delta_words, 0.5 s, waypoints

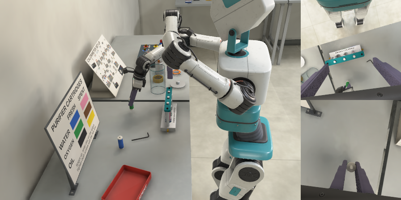R -168 921 1383, -34 94 -2, -3 0 100, 23. L 67 662 1263, 0 100 0, -23 0 -97, 128. Base. Camera 995, -3 55 83, 100 6 0

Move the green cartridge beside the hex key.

R right 42 up 26 near 92 tipaway 0 close 8 L right 12 near 114 tipaway 0 B500500500
